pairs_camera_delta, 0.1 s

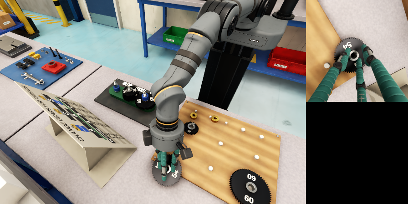R 45 238 549, 2 87 48, -27 47 -84, 38. Base. Camera 1436, -5 -66 -75

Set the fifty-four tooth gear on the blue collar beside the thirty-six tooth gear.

position x=+0 y=+2 z=+2 rotation rx=+0.0 ry=+0.3 rz=-0.2 grip=-8
